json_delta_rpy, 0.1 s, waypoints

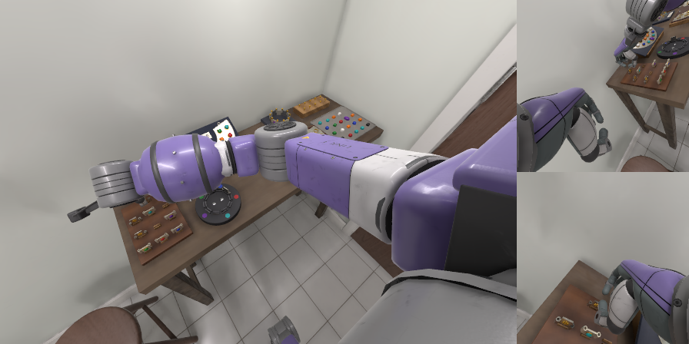R 560 62 43, 7 0 -100, 100 -2 7, 5, tips 17 33 106, 18 61 108, 6 44 74, -10 40 66. L 418 317 128, 0 0 -100, -90 43 0, 4, tips 18 -33 107, 18 -61 108, 6 -43 74, -10 -40 66. Base. Head -34 52. Camera 149 -42 507, 51 -34 -79, -56 -83 0

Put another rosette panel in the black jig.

{"right": {"position": {"x": 0.0, "y": -0.9, "z": -23.0}, "rotation": {"roll": -0.3, "pitch": -0.2, "yaw": 0.3}, "thumb": {"thumb_x": 0.1, "thumb_y": -0.6, "thumb_z": -0.1}, "index": {"index_x": 0.1, "index_y": -1.1, "index_z": -0.1}, "middle": {"middle_x": -0.1, "middle_y": 0.1, "middle_z": -0.1}, "ring": {"ring_x": -0.1, "ring_y": 0.9, "ring_z": -1.2}}, "left": {"position": {"x": 0.4, "y": 0.2, "z": -0.3}, "rotation": {"roll": -0.1, "pitch": 0.0, "yaw": 0.7}, "grip": 0.05, "thumb": {"thumb_x": 0.0, "thumb_y": 0.1, "thumb_z": 0.0}, "index": {"index_x": 0.4, "index_y": 0.1, "index_z": -0.2}, "middle": {"middle_x": -0.9, "middle_y": 0.0, "middle_z": 0.0}, "ring": {"ring_x": 0.5, "ring_y": 0.5, "ring_z": -0.4}}, "base": {"forward": 0.5, "left": -0.3, "turn_left": 0.0}, "head": {"pan": 0.4, "tilt": -0.5}}
